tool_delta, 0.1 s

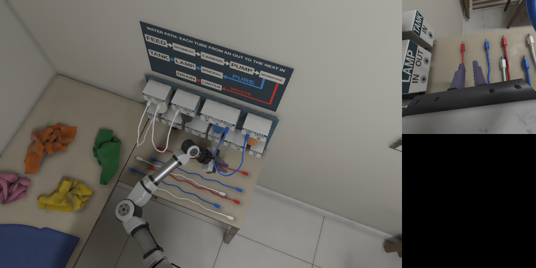R 100 1447 468, 69 71 -16, -22 0 -98, 19. Base. Camera 1535, -1 91 40, 100 1 0

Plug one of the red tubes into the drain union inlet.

R498483538494500506500 B500500500
